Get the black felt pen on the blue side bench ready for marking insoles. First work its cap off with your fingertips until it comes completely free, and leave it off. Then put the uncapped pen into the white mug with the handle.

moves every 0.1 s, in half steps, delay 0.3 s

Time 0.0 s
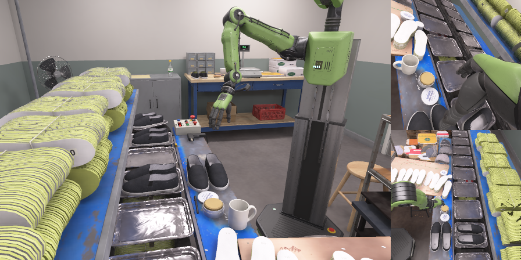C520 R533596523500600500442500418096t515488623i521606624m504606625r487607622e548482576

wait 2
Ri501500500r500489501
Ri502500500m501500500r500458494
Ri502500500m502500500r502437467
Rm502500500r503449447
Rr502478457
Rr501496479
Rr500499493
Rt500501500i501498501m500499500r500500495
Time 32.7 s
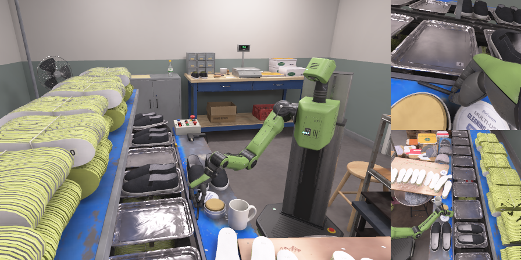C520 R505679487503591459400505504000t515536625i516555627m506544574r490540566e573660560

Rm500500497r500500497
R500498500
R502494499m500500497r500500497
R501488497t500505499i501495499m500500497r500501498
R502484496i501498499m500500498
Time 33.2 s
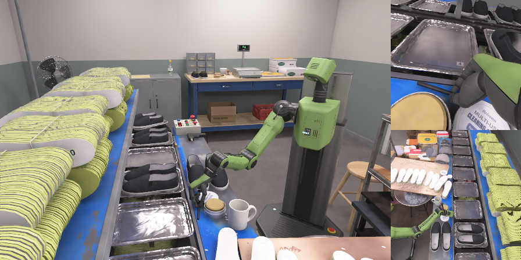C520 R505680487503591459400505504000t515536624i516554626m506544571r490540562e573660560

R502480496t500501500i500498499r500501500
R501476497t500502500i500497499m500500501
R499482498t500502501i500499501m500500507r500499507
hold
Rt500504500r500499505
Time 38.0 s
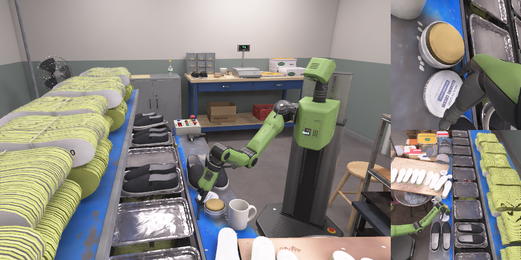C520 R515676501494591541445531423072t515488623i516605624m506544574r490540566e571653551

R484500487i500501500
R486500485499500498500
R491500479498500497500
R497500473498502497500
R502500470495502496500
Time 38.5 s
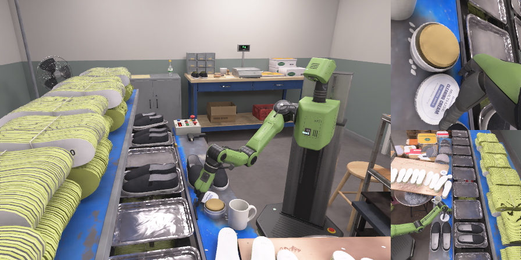C520 R511676498494591541445532423072t515488623i515605624m506544574r490540566e569650549

R502500467495502496500
R504498466497502495500
R505498468497502495500
R506500470497502495500
R504500473
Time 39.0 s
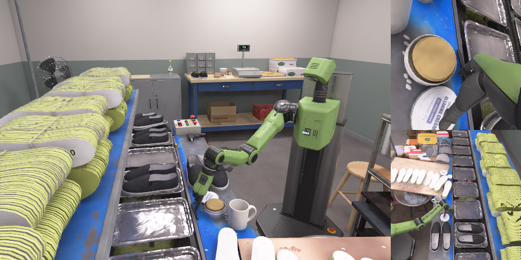C520 R510676491498592539445531422071t515488623i515604624m506544574r490540566e569644544

R502500482499500498500
hold
hold
hold
R502500499500502500500
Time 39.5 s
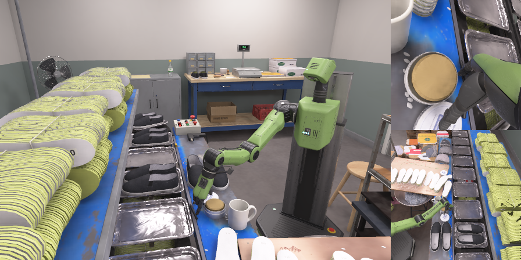C520 R512676484502593536446532422071t515488623i515604624m506544574r490540566e569638539

hold
R500500500500500500500
hold
hold
hold
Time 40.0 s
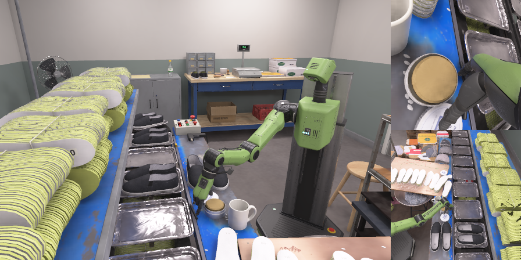C520 R512676484503593536445532423071t515488623i515604624m506544574r490540566e569638539

hold
hold
R503492501
R506482501500502500500
R503466498499506498500
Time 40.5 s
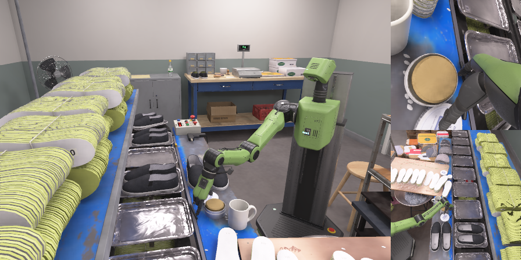C520 R512676484503593536445532423071t515488623i515604624m506544574r490540566e569638539

R501452494497514495500
R498448489493524493500
R494452487493528493500
R495470492496518493500
hold
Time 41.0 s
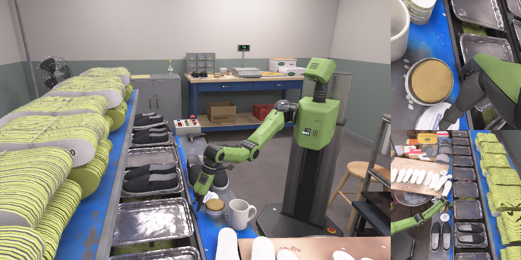C520 R512669483506594535442532425071t515488623i515604624m506544574r490540566e568636538

hold
hold
hold
hold
hold
hold
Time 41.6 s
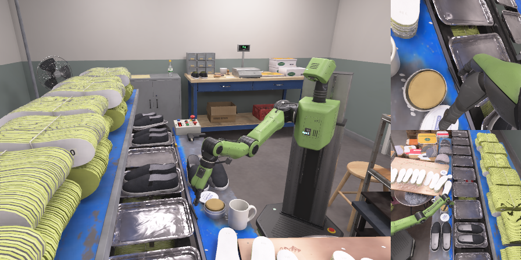C520 R512663481514594530434532432071t515488623i515604624m506544574r490540566e567630536

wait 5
R493500490491512504500t500512502i500492501
R485500481482526505500t500515502i500488501
R478502474473538506500i500488500
R474504472466546506500t500507500
R471506471461548506500i500491499
R471504471460546505500t500502498i500487500
R476504475466536503500t500509499i500487500
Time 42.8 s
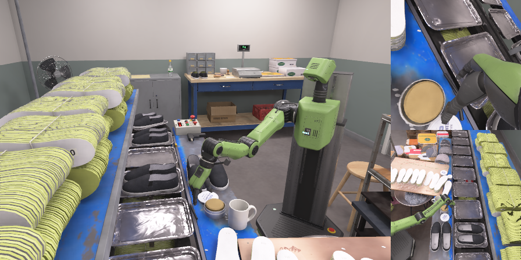C520 R509663477515597516422522441052t515501626i516591626m506544574r490540566e567631537

R483502482472526502500t500512500i500488500
R492500491484514501500t500512500i500488500
Rt500510500i500489500
R500500500t500509500i500490500
R500502500500500500500t500509500i500495500
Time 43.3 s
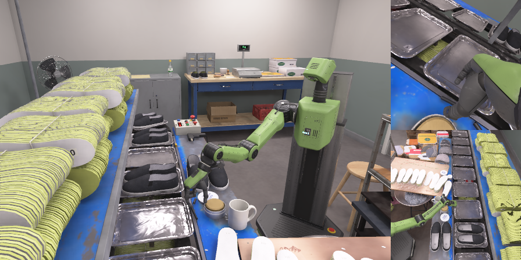C520 R502664469511597480405505469033t515511624i516575625m506544574r490540566e568637540

Rt500510500i500496500
Rt500502499i500496499
Rt501514496i502483495m500500498r500500499
Rt500502500i499500500m500500501r500500501
Ri499505501m500500501
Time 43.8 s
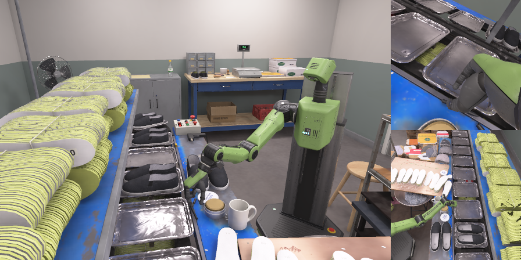C520 R502664469511597477404504471012t515526624i516563625m506544574r490540566e568638540

R502506499t499498502r500500501
R502526499t501511497i502489496m500500498r500500498
R502542499t500501500i500501500m500499500r500500499
R502548499t500499501
R502542499m500500501r500500501
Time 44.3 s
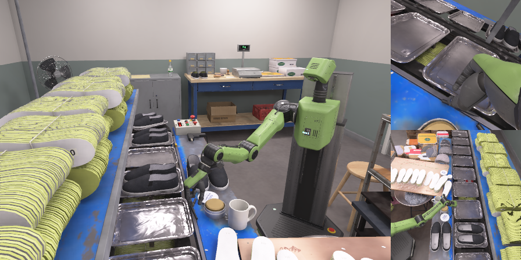C520 R502665469511597477404504471007t515531624i516560625m506544575r490540566e568638540

R500536500i499503501
R500526500
R500518500
R500514500
R500510500
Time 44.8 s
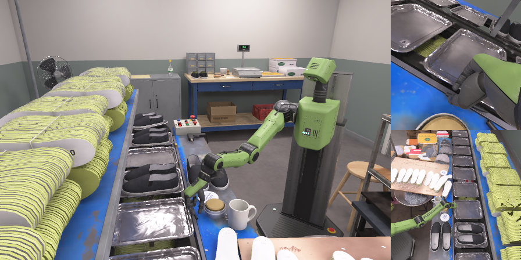C520 R502676468511597477404504471005t515532625i516561625m506544574r490540566e569642541

R500508500
R500506500
hold
Ri500502501
hold
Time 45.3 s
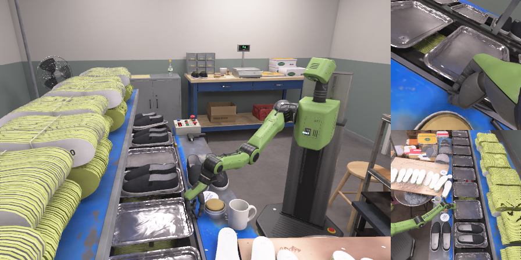C520 R502679468511597477404504471005t515532625i516560625m506544574r490540566e570643541

Rt500506500i500497501
R500502500i500495500
Rt500506500i501494500
Rt500506499i501493499
Rt500505498i501495498m500500499
Rt500506498i501494498m500500497r500500497
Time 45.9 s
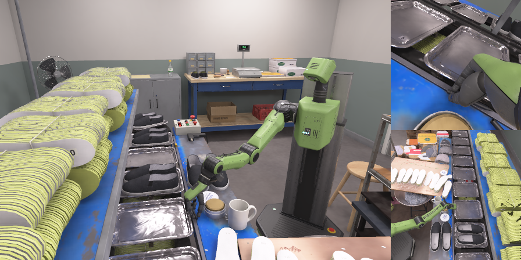C520 R502679468511597477404504471000t515537625i516558626m506544574r490540566e570643542

hold
Rm500500497r500500497
Rm500500497r500500497
hold
Rm500500497r500501498
